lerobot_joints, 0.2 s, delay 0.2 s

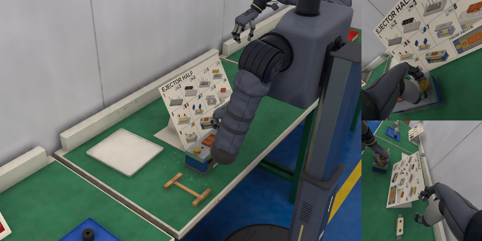R joints 45 79 -45 103 108 -64 -45, 470 -352 349, 0 1 -100, 49 87 1, 39, tips 15 20 124, 24 74 126, 6 74 125, -10 40 66, -22 39 60. L joints 9 14 -71 112 -23 -96 80, 325 0 105, 0 0 -100, -98 -21 0, 22, tips 15 -27 124, 24 -66 125, 6 -63 125, -10 -40 64, -21 -39 58. Torso joints 879. Base. Camera -440 1203 1115, 53 -64 -57, -77 -64 0
{"right_j1.pos": 44.9, "right_j2.pos": 78.8, "right_j3.pos": -45.2, "right_j4.pos": 103.3, "right_j5.pos": 108.3, "right_j6.pos": -63.9, "right_j7.pos": -45.2, "right_grip.pos": 41, "right_thumb_x.pos": 15.2, "right_thumb_y.pos": 19.9, "right_thumb_z.pos": 124.2, "right_index_x.pos": 23.9, "right_index_y.pos": 74.1, "right_index_z.pos": 125.6, "right_middle_x.pos": 6.0, "right_middle_y.pos": 73.8, "right_middle_z.pos": 125.1, "right_ring_x.pos": -9.7, "right_ring_y.pos": 40.0, "right_ring_z.pos": 66.0, "right_little_x.pos": -21.6, "right_little_y.pos": 38.8, "right_little_z.pos": 59.6, "left_j1.pos": 9.5, "left_j2.pos": 14.3, "left_j3.pos": -71.2, "left_j4.pos": 111.7, "left_j5.pos": -23.2, "left_j6.pos": -96.2, "left_j7.pos": 80.3, "left_grip.pos": 23, "left_thumb_x.pos": 14.9, "left_thumb_y.pos": -27.3, "left_thumb_z.pos": 124.2, "left_index_x.pos": 23.8, "left_index_y.pos": -65.7, "left_index_z.pos": 125.1, "left_middle_x.pos": 6.4, "left_middle_y.pos": -63.1, "left_middle_z.pos": 125.1, "left_ring_x.pos": -9.6, "left_ring_y.pos": -40.1, "left_ring_z.pos": 63.9, "left_little_x.pos": -21.3, "left_little_y.pos": -39.5, "left_little_z.pos": 57.6, "t1.pos": 879.4, "forward.pos": 0.0, "left.pos": 0.0, "turn_left.pos": 0.0}

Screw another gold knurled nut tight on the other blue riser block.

{"right_j1.pos": 44.8, "right_j2.pos": 78.9, "right_j3.pos": -45.2, "right_j4.pos": 103.3, "right_j5.pos": 108.4, "right_j6.pos": -63.8, "right_j7.pos": -45.3, "right_grip.pos": 41, "right_thumb_x.pos": 15.0, "right_thumb_y.pos": 19.6, "right_thumb_z.pos": 124.2, "right_index_x.pos": 24.4, "right_index_y.pos": 74.2, "right_index_z.pos": 125.6, "right_middle_x.pos": 6.0, "right_middle_y.pos": 73.9, "right_middle_z.pos": 125.1, "right_ring_x.pos": -9.8, "right_ring_y.pos": 39.9, "right_ring_z.pos": 65.8, "right_little_x.pos": -21.4, "right_little_y.pos": 38.9, "right_little_z.pos": 59.7, "left_j1.pos": 15.0, "left_j2.pos": 23.0, "left_j3.pos": -75.4, "left_j4.pos": 116.0, "left_j5.pos": -13.7, "left_j6.pos": -82.7, "left_j7.pos": 67.8, "left_grip.pos": 7, "left_thumb_x.pos": 16.8, "left_thumb_y.pos": -42.4, "left_thumb_z.pos": 120.4, "left_index_x.pos": 22.8, "left_index_y.pos": -57.8, "left_index_z.pos": 123.2, "left_middle_x.pos": 6.3, "left_middle_y.pos": -56.3, "left_middle_z.pos": 122.3, "left_ring_x.pos": -9.6, "left_ring_y.pos": -40.1, "left_ring_z.pos": 60.9, "left_little_x.pos": -20.9, "left_little_y.pos": -39.4, "left_little_z.pos": 55.1, "t1.pos": 879.9, "forward.pos": 0.0, "left.pos": 0.0, "turn_left.pos": 0.0}
